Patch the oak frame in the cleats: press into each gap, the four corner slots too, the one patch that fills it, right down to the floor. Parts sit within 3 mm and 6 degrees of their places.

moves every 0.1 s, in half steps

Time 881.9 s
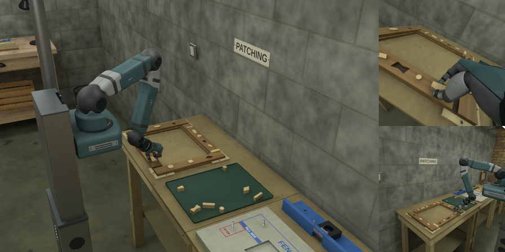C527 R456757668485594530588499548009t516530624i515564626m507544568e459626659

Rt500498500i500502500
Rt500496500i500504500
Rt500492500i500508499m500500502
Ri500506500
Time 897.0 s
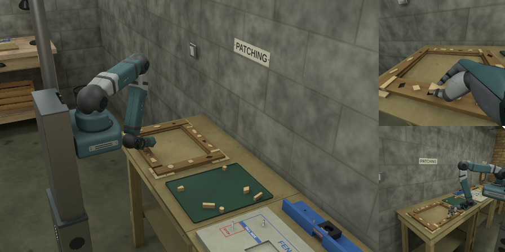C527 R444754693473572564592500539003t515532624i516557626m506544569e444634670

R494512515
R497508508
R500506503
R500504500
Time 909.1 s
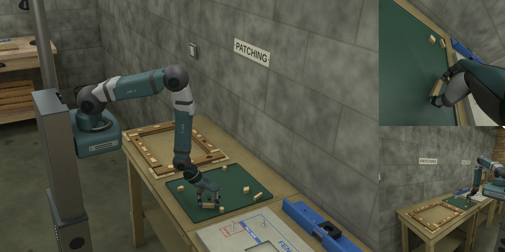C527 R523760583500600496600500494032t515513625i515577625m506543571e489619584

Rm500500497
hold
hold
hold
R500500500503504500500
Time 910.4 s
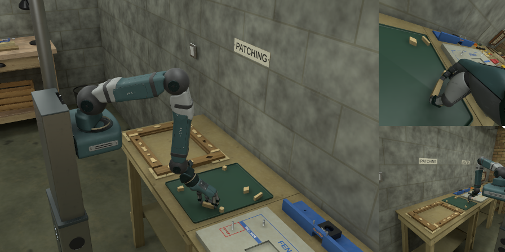C527 R523760582510597521590500457031t515514625i515577626m506543569e490622581

R496502495520528489500
R498502496516522491500
R500500497510514492500
R498492499
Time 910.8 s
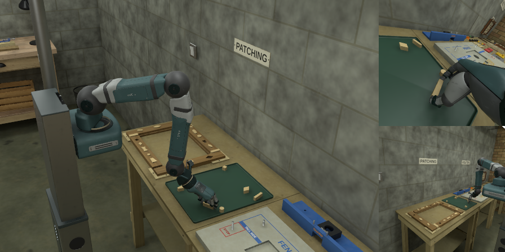C527 R523761582518594528584500445031t515514625i515577626m506543569e490624580

R498484499501502498500
R500476500t502504499i500495499m500500499
R500472500
R500480500
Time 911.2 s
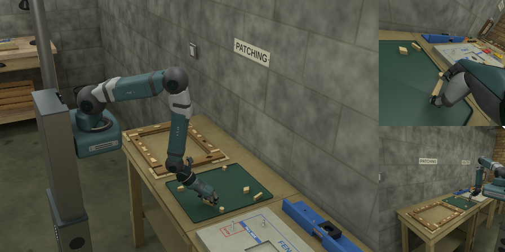C527 R523756582519594528583500444032t516513624i515577625m506543568e489620580

hold
Rt499504500i500496500
hold
R499496504
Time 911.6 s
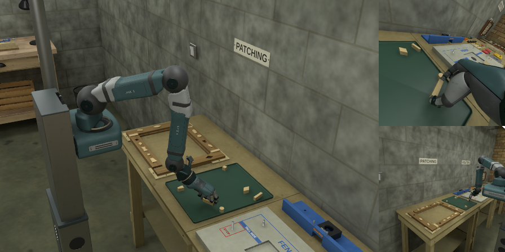C527 R523755582519594528583500444032t516513624i515577625m506543568e489619580

R496484517500496500500
R492470536499490502500
R484472569499480502500
R473482598496472502500
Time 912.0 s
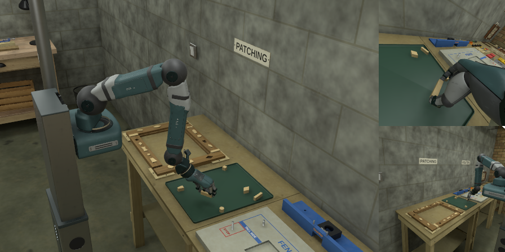C527 R520750592516594529588500453032t516513624i515577625m506543568e488614585

R463492613496466502500
R455498617496464502500
R448500613497464500500
R441500610497464500500
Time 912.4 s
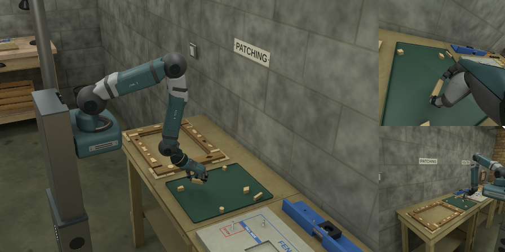C527 R512750611508595529596500473032t516513624i515577625m506543568e487613602

R437500605496464502500
R433500600496464502500
R428500593497464500500
R422500587497464500500
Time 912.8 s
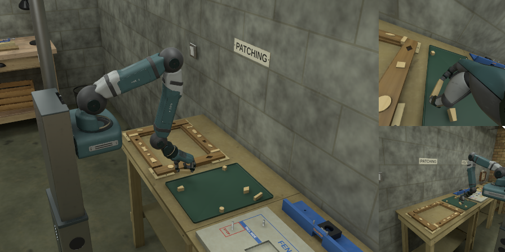C527 R496750633500596526600500502032t516513624i515577625m506543568e484613619

R418500579497464500500
R414500574497464500500
R412500568497464500500
R412500560497464500500
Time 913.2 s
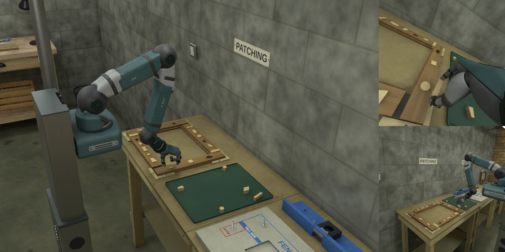C527 R478750647494597523596500527032t516513624i515577625m506543568e476615635

R417500549498468499500
R427502539498472499500
R448508525500480500500
R471514514500488500500
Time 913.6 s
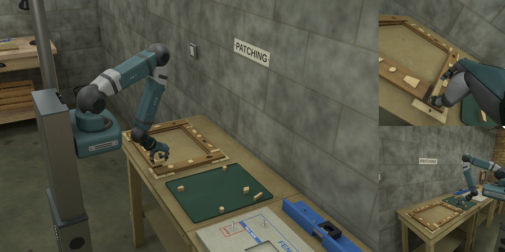C527 R465751653491598520590500543032t516513624i515577625m506543568e469617647

R488516506
R495514504
hold
hold
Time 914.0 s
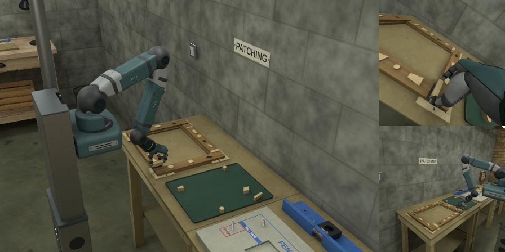C527 R464753654491598520590500545032t516513624i515577625m506543568e469620649

hold
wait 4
R498504503
R495510507503498500500
R497512505t499505500
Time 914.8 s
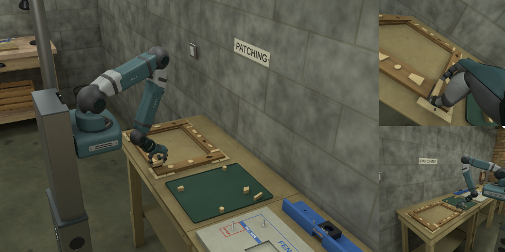C527 R464754654491597521589499545032t516513624i515577625m506543568e468622650

R499512502
R502508501
R502506501
R500504500
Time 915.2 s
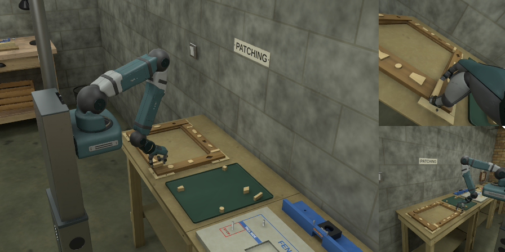C527 R464756655491597521589499545032t515514625i515577625m506543568e469624650

R498504499
hold
hold
hold
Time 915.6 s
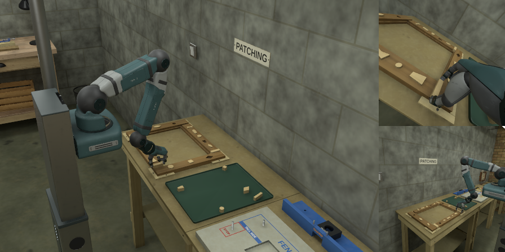C527 R464756655491597521589499545031t515514625i515577625m506543568e469624650

R500502500
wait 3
R500502500
R500504500
hold
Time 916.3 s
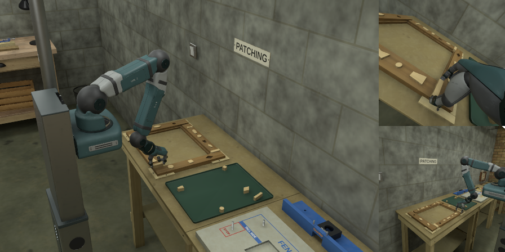C527 R464757655491597521589499545031t515514625i515577625m506543568e469625650

hold
hold
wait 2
R501500498
R501498498
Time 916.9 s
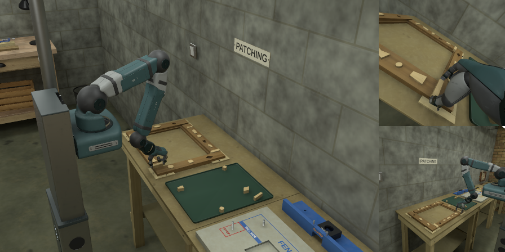C527 R464757655491597521589499545032t515514625i515577625m506543568e469625650

hold
hold
R501500498501500498500
hold
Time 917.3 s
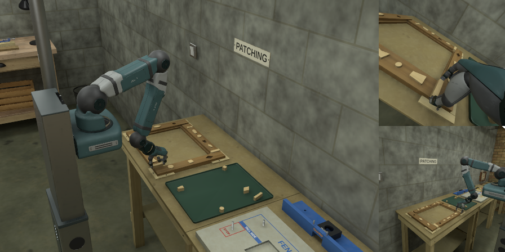C527 R464757654491597521589498545032t515513625i515577626m506543568e469625650

R500500500500500500500
R500502500
hold
hold
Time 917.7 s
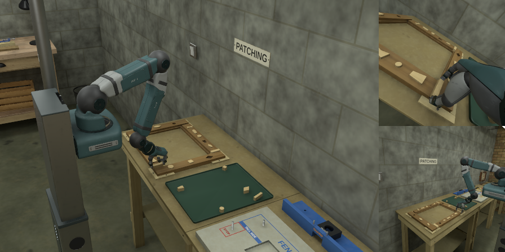C527 R464757654491597521589498545032t515513625i515577625m506543568e469625650

R500500500
hold
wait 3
R500496500
R500490500
